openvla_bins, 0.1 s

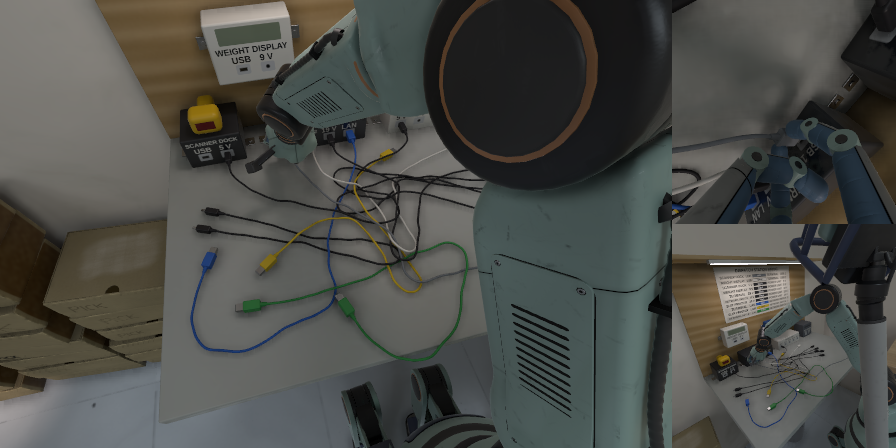R -95 -155 692, -14 4 99, -22 -98 1, 22, tips 0 29 102, 14 2 145, -14 2 145. Base. Head -15 56. Camera 1371, 0 -56 -83

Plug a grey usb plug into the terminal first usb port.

128 127 129 128 128 128 13 128 128 128 128 128 128 128 128 128 128 128 128 128 128
